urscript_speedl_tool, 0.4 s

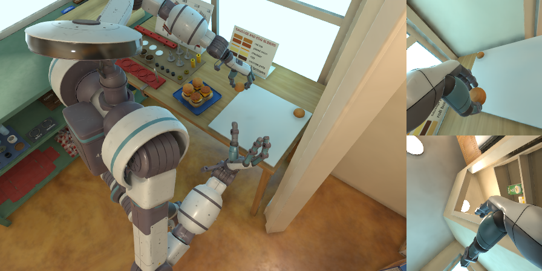R 112 749 500, 15 -81 57, 53 -42 -74, 119, tips 21 -14 152, 30 130 154, 6 130 154. L 145 1028 995, 1 100 0, -100 1 7, 45, tips 21 -25 153, 34 -91 155, 9 -90 155. Base. Camera 1998, -4 83 55, 100 5 0

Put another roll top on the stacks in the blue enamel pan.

speedl(in_tool([0.000, 0.000, 0.000, 0.00, 0.00, 0.00]), a=5) # right
rq_move(0) # right
set_thumb([0.000, 0.000, 0.000]) # right
set_index([0.000, 0.000, 0.000]) # right
set_middle([0.000, 0.000, 0.000]) # right
speedl(in_tool([-0.038, 0.233, -0.001, 0.00, 0.00, 0.00]), a=5) # left
rq_move(161) # left
set_thumb([0.000, -0.002, 0.000]) # left
set_index([0.000, 0.000, 0.000]) # left
set_middle([0.000, 0.000, 0.000]) # left
set_base([0.000, 0.000, 0.000])
